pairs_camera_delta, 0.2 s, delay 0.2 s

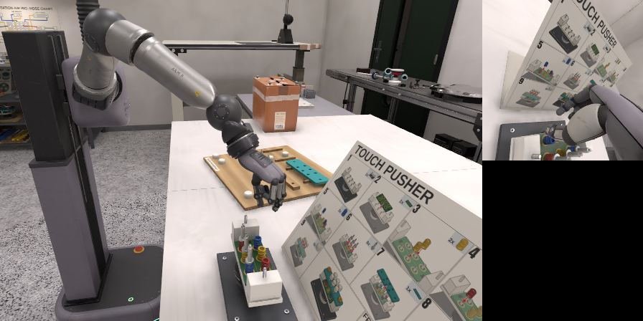R 54 87 628, -1 92 39, 85 22 -48, 10, tips 13 23 105, 12 56 106, 6 37 62, -8 34 55. Base. Camera 1220, 2 -92 -39

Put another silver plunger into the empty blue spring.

position x=+33 y=-37 z=+99 rotation rx=+0.3 ry=-0.7 rz=-0.3 grip=+1 thumb thumb_x=+0 thumb_y=+0 thumb_z=+0 index index_x=+0 index_y=+0 index_z=+0 middle middle_x=+0 middle_y=+0 middle_z=+0 ring ring_x=+0 ring_y=+0 ring_z=+0 | base forward=+0 left=+0 turn_left=+0.0
